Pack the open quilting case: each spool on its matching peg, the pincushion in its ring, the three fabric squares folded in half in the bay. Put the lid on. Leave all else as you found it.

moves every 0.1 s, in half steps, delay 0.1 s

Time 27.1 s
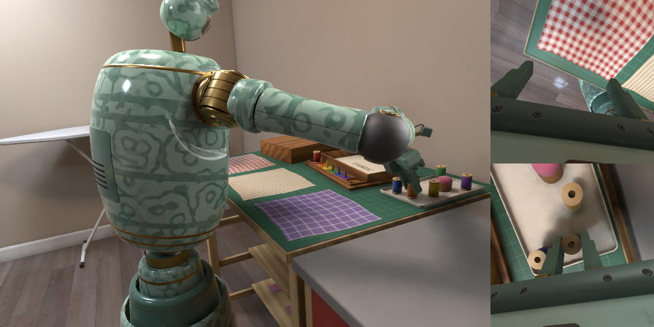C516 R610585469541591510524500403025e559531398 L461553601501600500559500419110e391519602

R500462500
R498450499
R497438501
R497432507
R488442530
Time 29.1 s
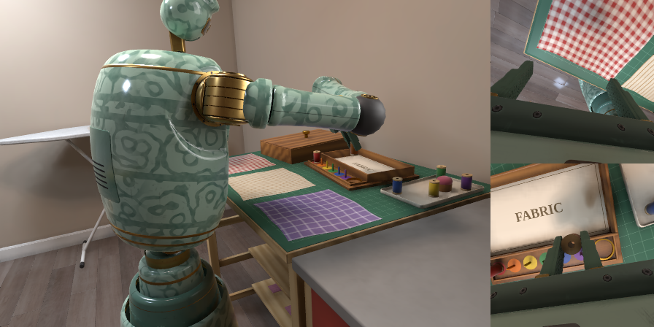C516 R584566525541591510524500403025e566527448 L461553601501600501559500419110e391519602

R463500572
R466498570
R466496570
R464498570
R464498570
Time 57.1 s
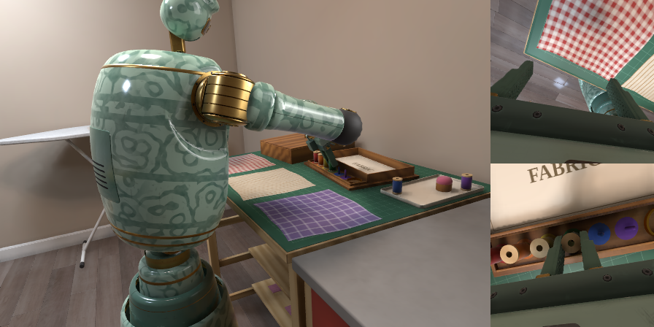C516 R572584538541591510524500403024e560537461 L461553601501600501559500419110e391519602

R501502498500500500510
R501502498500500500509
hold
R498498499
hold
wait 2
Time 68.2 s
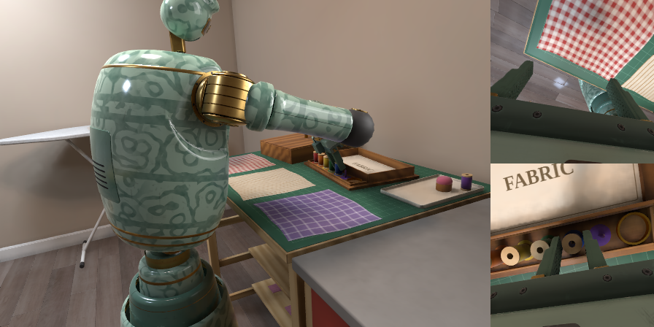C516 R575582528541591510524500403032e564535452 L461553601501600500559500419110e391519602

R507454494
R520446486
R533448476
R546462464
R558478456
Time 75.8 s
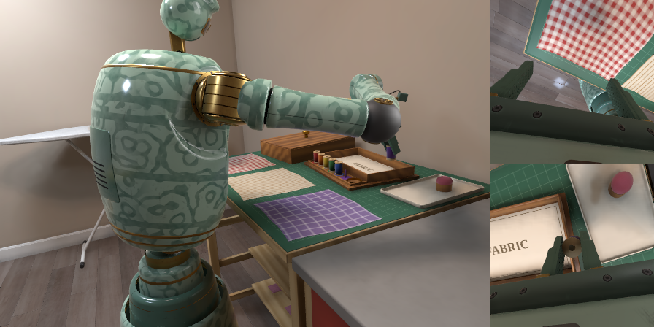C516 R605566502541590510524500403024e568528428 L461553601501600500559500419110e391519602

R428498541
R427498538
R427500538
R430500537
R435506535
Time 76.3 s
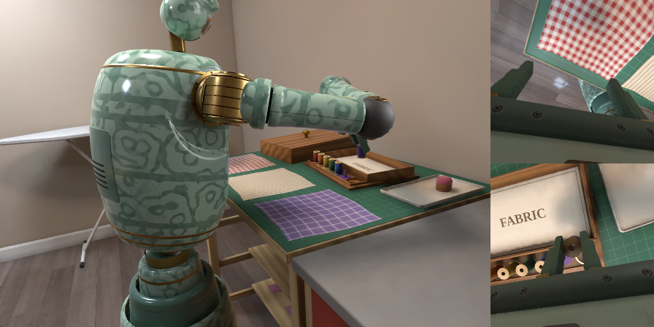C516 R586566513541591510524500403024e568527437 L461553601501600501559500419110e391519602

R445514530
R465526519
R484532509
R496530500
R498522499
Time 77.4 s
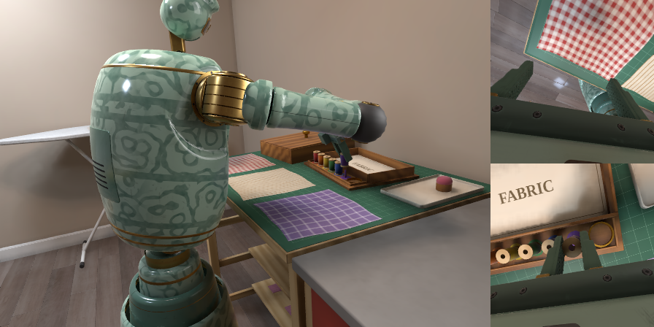C516 R578575517541591509524500403024e566532442 L461553601501600500559500419110e391519602

R502510501
R500512500
R501510498
R500510500
R498512499
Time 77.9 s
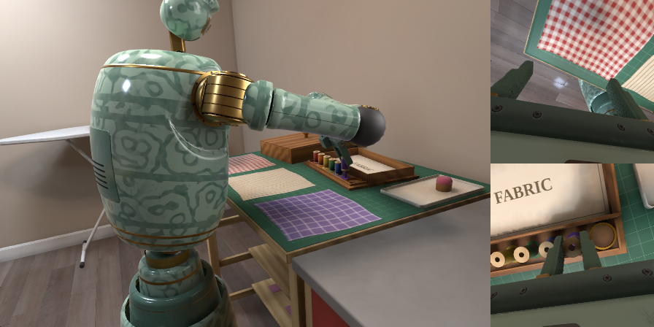C516 R579577517541590510524500403024e566534441 L461553601501600500559500419110e391519602

R498514499
R501514498
R501514498
R498514499
R498512499
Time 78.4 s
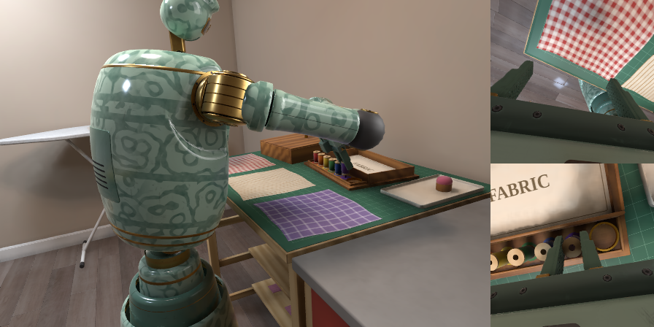C516 R579581517541591510523500403024e565536441 L461553601501600500559500419110e391519602

R498510499
R498506499
R500504500
hold
hold
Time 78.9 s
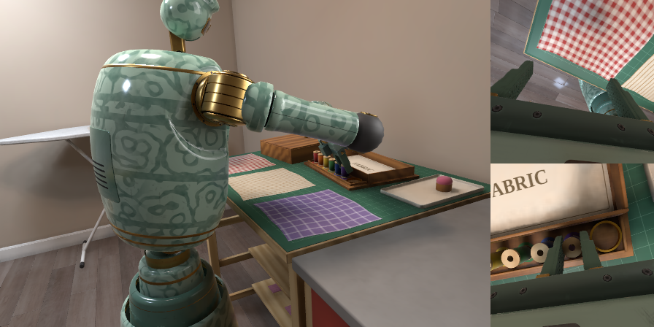C516 R579584517541591510524500403024e565537441 L461553601501600500559500419110e391519602

hold
R498498499500500500510
R498498499500500500508
hold
hold
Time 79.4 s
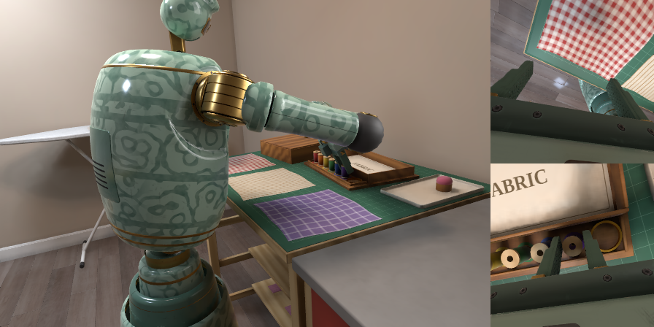C516 R578584517541591510524500403032e565537441 L461553601501600500559500419110e391519602

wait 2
R500490500
R501476498
R501462496
R506454496
R517448489
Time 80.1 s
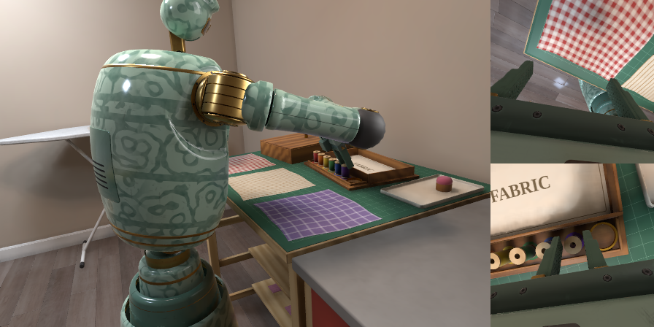C516 R579577517541590510524500403032e566533441 L461553601501600500559500419110e391519602

R530444477499500502504
R544460465499496504500
R553480456498492506503
R559494452498492506500
R561498453498492506503
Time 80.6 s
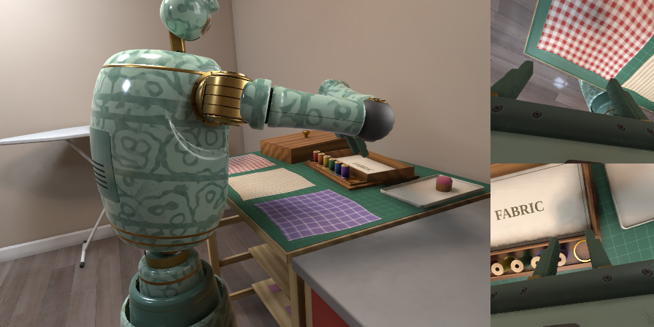C516 R591568508538592511528500404039e568529431 L461553601501600500559500419110e391519602

R561500453498492506500
R559500454498492506504
R559500454498492506500
R559500452498492506503
R562500451498492506500
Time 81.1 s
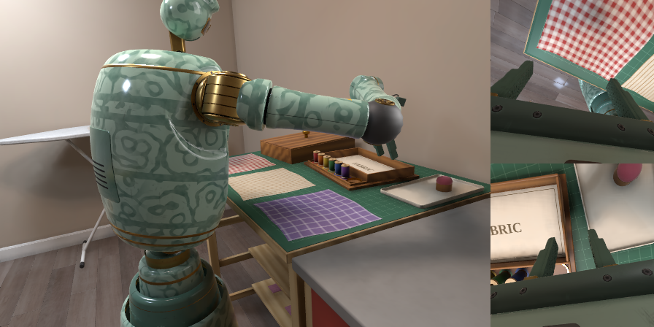C516 R607569496532594512535500406049e567528422 L461553601501600500559500419110e391519602

R561500453498492506503
R559500452498490506500
R557500453496490505504
R559498454496492505500
R559500454498492506500
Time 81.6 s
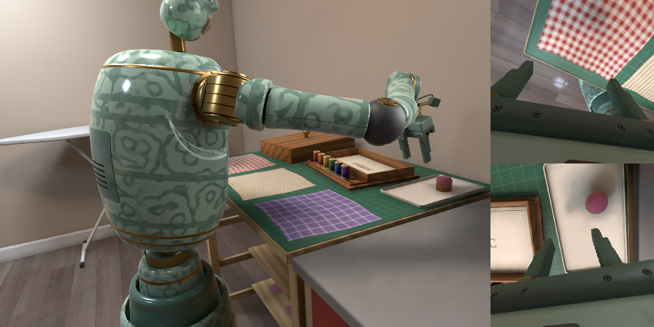C516 R623569484526596512543500410056e567527420 L461553601501600500559500419110e391519602

R555508459498492506500
R547516467499494504500
R531526482499496502500
R514532492498498499503
R504530500
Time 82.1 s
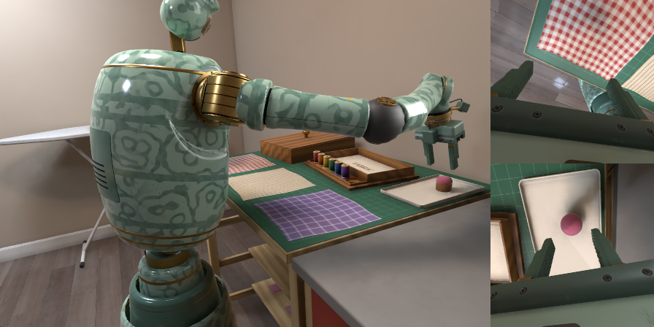C516 R633574477522597512547500412059e567528423 L461553601501600500559500419110e391519602

R502520501
hold
R500502500
hold
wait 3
R500506500
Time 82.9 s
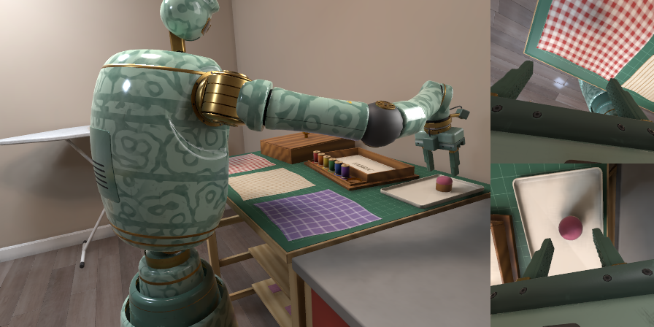C516 R634577477523597512547500412059e567530423 L461553601501600500559500419110e391519602

R502514501500500500497
R505520504
R507522505
R505526504
R505526504500500500497
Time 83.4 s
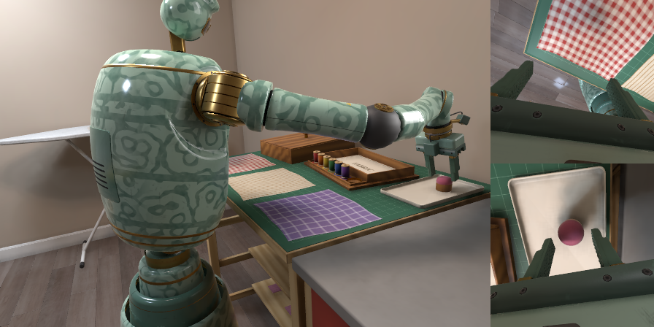C516 R635582478523597512547500412056e567532426 L461553601501600500559500419110e391519602

R505524504
R505520504
R504514501
R502508501
hold
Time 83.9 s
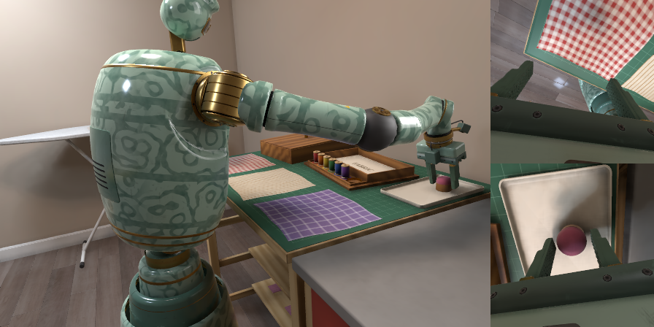C516 R636587479523597512547500412053e566533429 L461553601501600500559500419110e391519602

hold
hold
R498498499500500500497
hold
R500498500500500500497
hold
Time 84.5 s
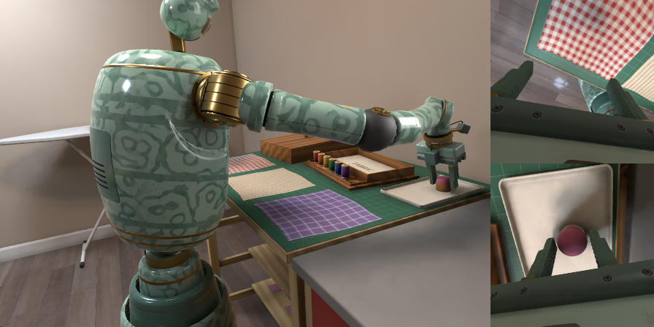C516 R636587479523597512547500412047e566533429 L461553601501600500559500419110e391519602

R500498500500500500497
hold
R498500499500500500497
hold
R498500499500500500497
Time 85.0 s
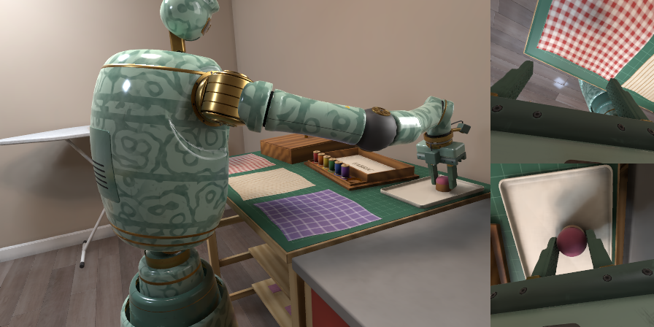C516 R636587479523597512547500412041e566533429 L461553601501600500559500419110e391519602

hold
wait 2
R501488498
R501474498
R500460500
R498450499
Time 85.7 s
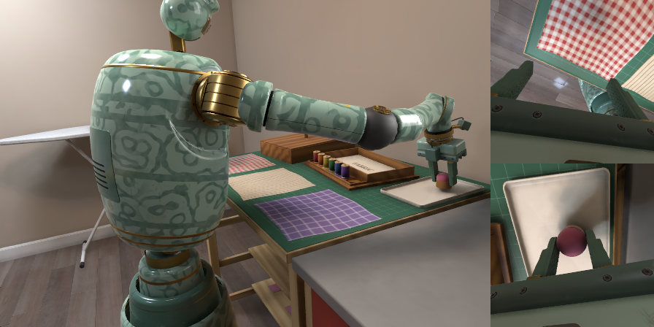C516 R636583479523597512547500412040e567532428 L461553601501600500559500419110e391519602

R497438501
R490434505
R466448515
R446468524
R433486530
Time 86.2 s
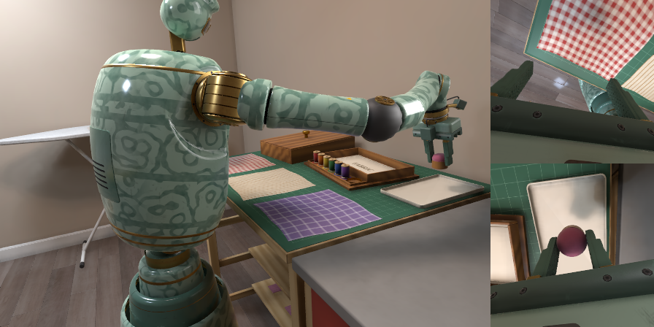C516 R630569482523597512547500412040e568527425 L461553601501600500559500419110e391519602

R427494532502500501500
R425498533
R425498533500500500500
R425500533
R425500533
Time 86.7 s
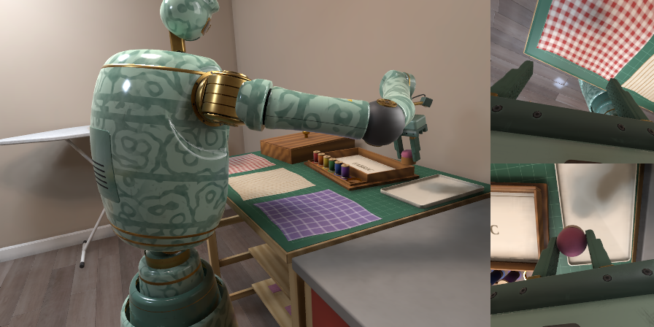C516 R611568490523597512547499412040e567528420 L461553601501600500559500419110e391519602

R425498533502500501500
R425496533
R425496533
R427498534
R427500532
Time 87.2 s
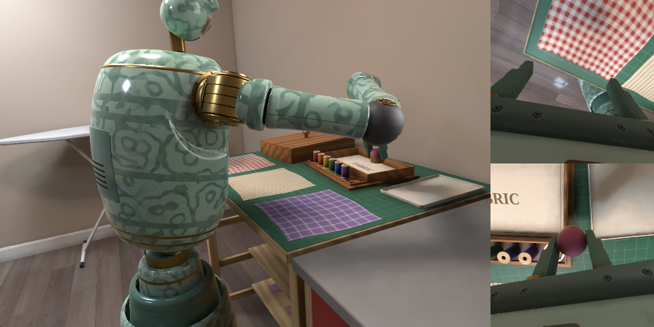C516 R591568499523597512547500412040e567528423 L461553601501600500559500419110e391519602

R430504531
R443520525500500500500
R461538517
R480544507
R493542502
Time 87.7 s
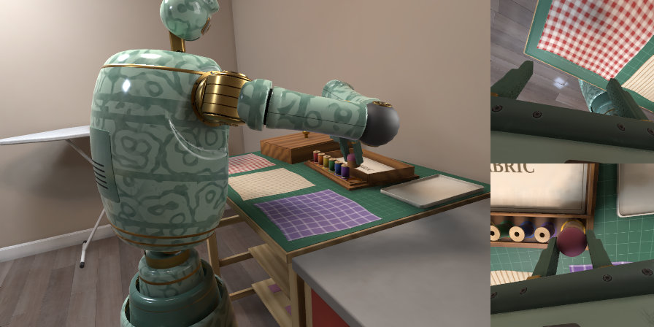C516 R579575505523597512547500412040e567531427 L461553601501600500559500419110e391519602

R498532499
R500522500
hold
hold
hold
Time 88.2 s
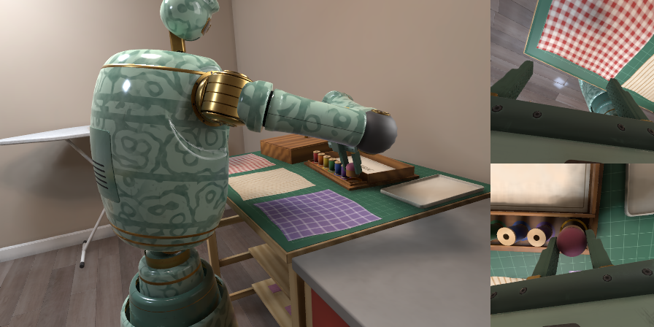C516 R579580505523597512547500412040e566534427 L461553601501600500559500419110e391519602

R499502497
R499508497
R501512498
R501512498
R500508500
R500506500
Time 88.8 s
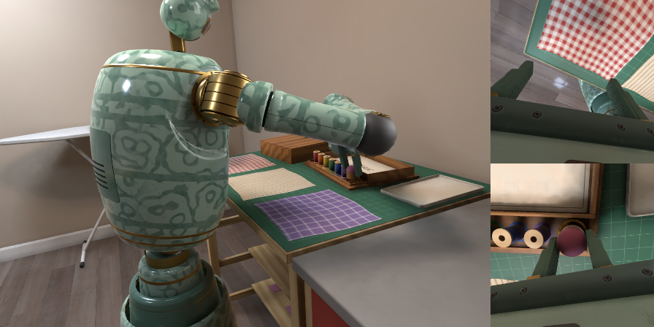C516 R579582504523597512547500412040e566536426 L461553601501600500559500419110e391519602

hold
R499500497
hold
hold
R502500501
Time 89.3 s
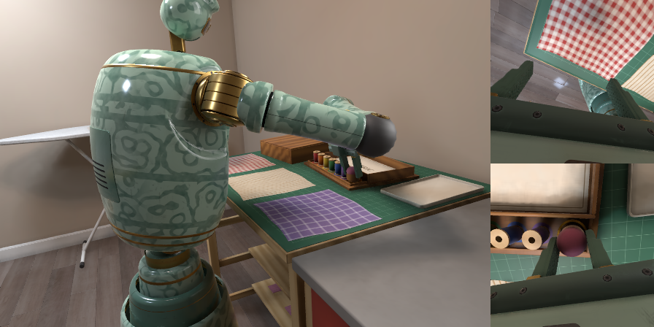C516 R579583504523597512547500412040e566536426 L461553601501600500559500419110e391519602

hold
R502502501
R500504500
R500504500
R498504499
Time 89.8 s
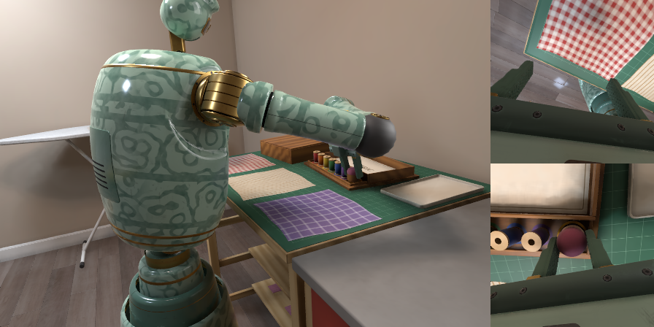C516 R580584505523597512547500412040e565536427 L461553601501600500559500419110e391519602

R498504499
R500506500
R501506498
R501506498
hold
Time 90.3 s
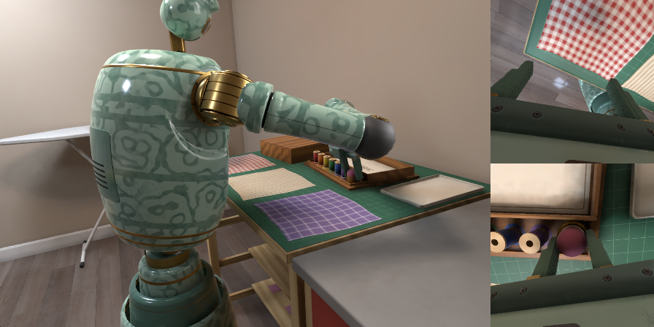C516 R580586505523597512547500412040e565537426 L461553601501600500559500419110e391519602

R498502499
hold
hold
R498502499500500500505
hold
hold
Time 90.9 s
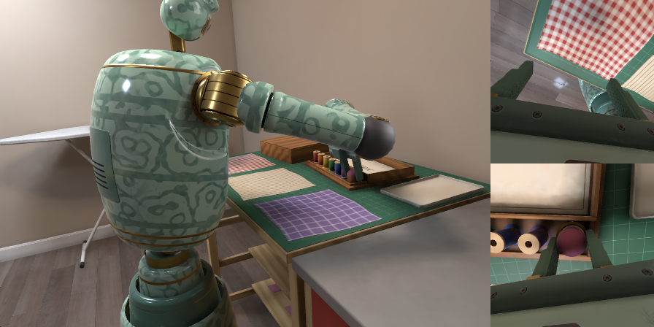C516 R580586505523597512547500412045e565537426 L461553601501600500559500419110e391519602

hold
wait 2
R500490500
R500478500
R501466498
R499458497
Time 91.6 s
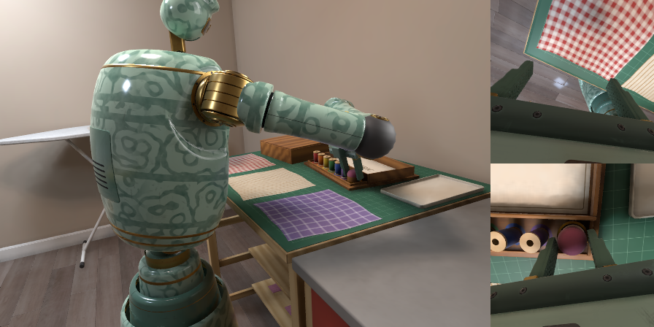C516 R580583505523597512547500412045e566535426 L461553601501600500559500419110e391519602

R490450492499494502500
R482444486499490504500
R475448477499486504500
R470458473496484505500
R473466475496484505500
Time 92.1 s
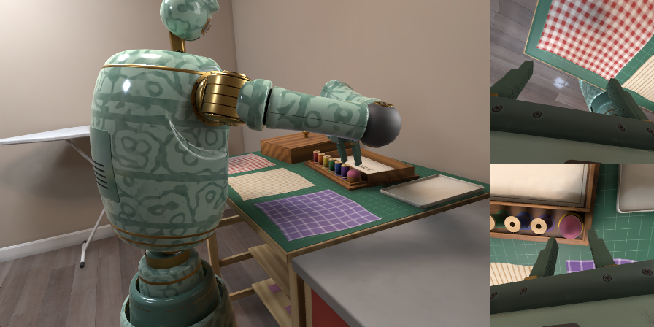C516 R575570501520597513554500416045e567528423 L461553601501600500559500419110e391519602

R478472481497486503500
R484480485499490504500
R488486491
R495494496499498502500
hold
